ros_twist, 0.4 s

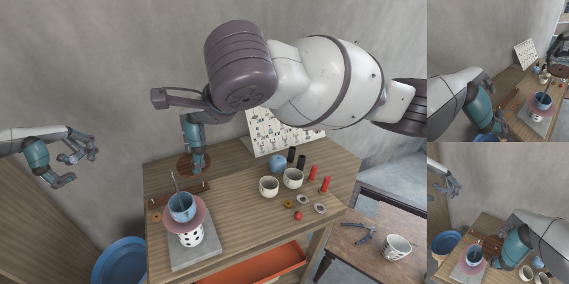R 694 10 367, 6 20 -98, 96 -29 0, 35, tips 21 21 153, 21 98 155, 9 55 79. L 855 234 347, -30 -29 -91, -69 73 -1, 29, tips 24 -24 133, 24 -92 135, 9 -54 93. Camera 374 142 652, 69 -41 -59, -57 -82 -10

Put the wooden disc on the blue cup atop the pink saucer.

right_twist: {linear: {x: 0.051, y: 0.109, z: 0.041}, angular: {x: 0.00, y: 0.00, z: 0.00}}
right_gripper: {position: 0.020}
right_thumb: {thumb_x: 0.000, thumb_y: 0.000, thumb_z: 0.000}
right_index: {index_x: 0.000, index_y: 0.000, index_z: 0.000}
right_middle: {middle_x: 0.000, middle_y: 0.000, middle_z: 0.000}
left_twist: {linear: {x: 0.000, y: 0.000, z: 0.000}, angular: {x: 0.00, y: 0.00, z: 0.00}}
left_gripper: {position: 0.029}
left_thumb: {thumb_x: 0.000, thumb_y: 0.000, thumb_z: 0.000}
left_index: {index_x: 0.000, index_y: 0.000, index_z: 0.000}
left_middle: {middle_x: 0.000, middle_y: 0.000, middle_z: 0.000}
